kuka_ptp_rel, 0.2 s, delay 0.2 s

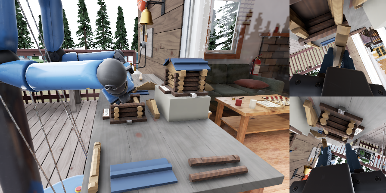R joints 20 -16 111 56 -100 53, 355 -119 164, 16 82 -56, -86 -16 -48, 36. L joints 9 -11 107 56 -89 60, 406 79 165, 20 -81 -56, 85 -14 51, 22. Torso joints 794. Base. Camera 314 -715 362, 20 93 -31, 98 -21 2

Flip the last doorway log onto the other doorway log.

R: PTP_REL {A1 -0.22, A2 -2.18, A3 1.71, A4 -12.34, A5 1.75, A6 2.76}
L: PTP_REL {A1 -5.47, A2 -1.49, A3 4.47, A4 -13.06, A5 -2.03, A6 10.24}
L: GRIP(0.1)
